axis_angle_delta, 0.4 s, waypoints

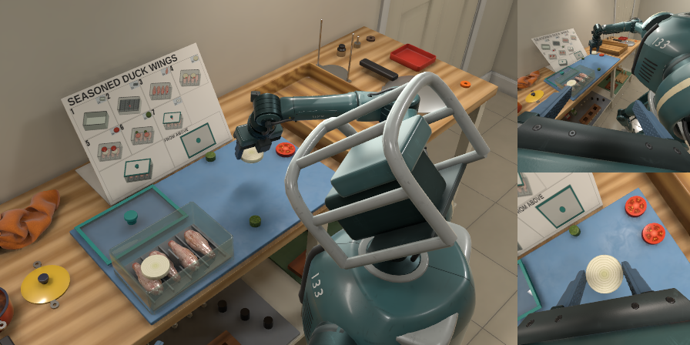R 473 -466 976, 33 -28 -90, -66 -75 -1, 64. L 236 238 1191, 19 -90 -39, -97 -10 -24, 110. Base. Camera -9 576 1921, 30 -68 -66, -91 -41 0

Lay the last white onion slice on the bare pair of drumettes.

right position: 0.9 13.3 5.6; rotation: -0.01 0.01 1.00 29.4; gripper: 6.3
left position: 0.0 0.0 0.0
base: 0.0 0.0 0.0
